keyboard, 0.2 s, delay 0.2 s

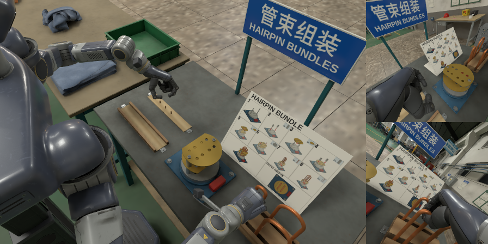R 220 763 326, 36 89 28, 71 -45 54, 0, tips 15 41 123, 22 51 125, 4 50 125, -12 47 121, -28 49 109. L -64 659 691, 13 90 -40, -95 0 -32, 11, tips 18 -29 106, 18 -65 108, 6 -43 74, -10 -40 66, -22 -39 60. Base. Camera 942, 0 76 66, 100 -1 0

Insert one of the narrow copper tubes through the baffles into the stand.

R> a2 r22 w3 q2
